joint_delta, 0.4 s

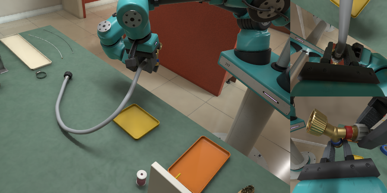R joints -3 64 56 59 100 43, 686 -27 172, -45 89 -6, 83 44 34, 25. L joints -23 63 46 -7 95 65, 726 1 215, -32 -6 -95, 58 -80 -15, 33. Camera 1038 581 617, -37 -67 -64, -90 43 6

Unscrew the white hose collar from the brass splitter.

R499499502498499500475 L501490516507477492468
